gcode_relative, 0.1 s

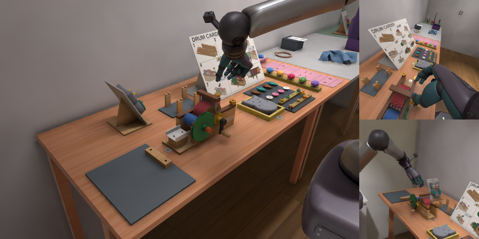R 518 -156 228, 43 -4 -90, -13 -99 -2, 33, tips 15 23 124, 24 71 125, 6 70 125, -10 40 66, -22 39 59. Base. Camera 99 561 556, 55 -65 -52, -76 -65 0

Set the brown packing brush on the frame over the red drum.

G91 G1 X0.0 Y0.0 Z0.0 A0.0 B0.0 C0.0 S33.0
